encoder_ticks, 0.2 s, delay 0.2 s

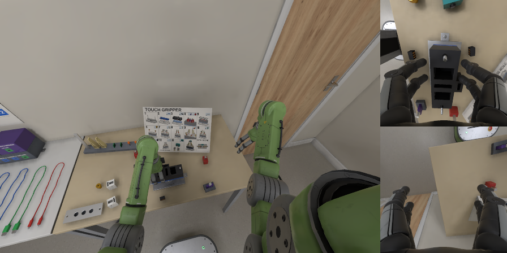R joints 30 -10 80 42 123 144 9, 461 -420 201, 0 0 -100, 10 99 0, 126, tips 18 -74 147, 18 74 147, -18 74 147, -18 -74 147. L joints -17 -6 39 77 57 -142 -106, 468 76 98, 0 -2 -100, 100 3 0, 66, tips 18 41 146, 18 -41 146, -18 -41 146, -18 41 146. Torso joints 832. Base. Camera 111 -18 828, 66 -14 -74, -21 -98 0
2394,1932,2955,2522,3450,3685,2146,126,18,-74,147,18,74,147,-18,74,147,-18,-74,147,1860,1978,2494,2923,2691,437,843,66,18,41,146,18,-41,146,-18,-41,146,-18,41,146,832,0,0,2048

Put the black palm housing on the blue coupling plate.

2395,1933,2953,2521,3451,3684,2146,126,18,-74,147,18,74,147,-18,74,147,-18,-74,147,1731,1942,2647,2821,2708,408,1304,33,18,23,146,18,-24,146,-18,-24,146,-18,29,146,832,0,0,2048
